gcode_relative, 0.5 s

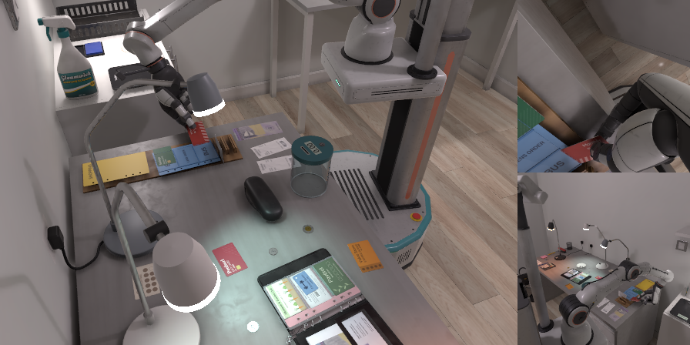R 661 128 42, -55 69 -47, 5 -54 -84, 0, tips 21 55 176, 23 75 178, 9 64 89, -15 61 79, -31 59 72. Base. Camera 618 1254 809, -11 -74 -66, -99 16 -1

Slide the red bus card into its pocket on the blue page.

G91 G1 X-1.2 Y7.6 Z-9.8 A-10.5 B-2.3 C0.1 S2.9
M100 (thumb) -0.4 -5.8 0.0
M100 (index) -1.0 7.8 0.0
M100 (middle) 0.1 -1.6 9.4
M100 (ring) 0.4 -3.8 8.9
M100 (little) -0.8 -2.1 4.2
